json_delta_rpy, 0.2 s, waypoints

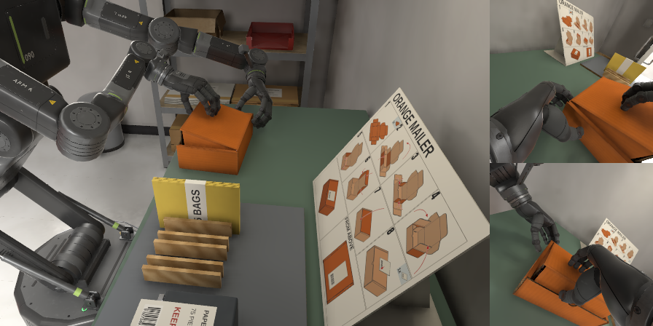R 498 41 920, 34 -3 -94, 93 -8 35, 54, tips 14 9 125, 21 77 125, 4 80 125, -12 76 122, -27 76 109. L 608 106 878, -47 -66 -59, -82 58 0, 60, tips 15 -10 125, 21 -85 125, 4 -84 125, -13 -85 121, -28 -87 109. Base. Camera 703 -861 1370, -8 82 -56, 99 10 1

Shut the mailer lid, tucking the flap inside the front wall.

{"right": {"position": {"x": -2.2, "y": -0.4, "z": -5.6}, "rotation": {"roll": 0.5, "pitch": 4.6, "yaw": 0.0}, "grip": 0.53, "thumb": {"thumb_x": 0.0, "thumb_y": 1.0, "thumb_z": 0.0}, "index": {"index_x": 0.0, "index_y": -1.7, "index_z": 0.0}, "middle": {"middle_x": 0.0, "middle_y": -1.0, "middle_z": 0.0}, "ring": {"ring_x": 0.0, "ring_y": 0.5, "ring_z": 0.0}, "little": {"little_x": -0.1, "little_y": -0.2, "little_z": 0.0}}, "left": {"position": {"x": 0.0, "y": 0.1, "z": -0.1}, "thumb": {"thumb_x": 0.0, "thumb_y": -0.3, "thumb_z": 0.0}, "index": {"index_x": 0.1, "index_y": 0.9, "index_z": 0.0}, "middle": {"middle_x": 0.0, "middle_y": 0.4, "middle_z": 0.0}, "ring": {"ring_x": 0.0, "ring_y": 0.4, "ring_z": 0.0}, "little": {"little_x": 0.0, "little_y": 0.6, "little_z": 0.0}}, "base": {"forward": 0.0, "left": 0.2, "turn_left": 0.0}}
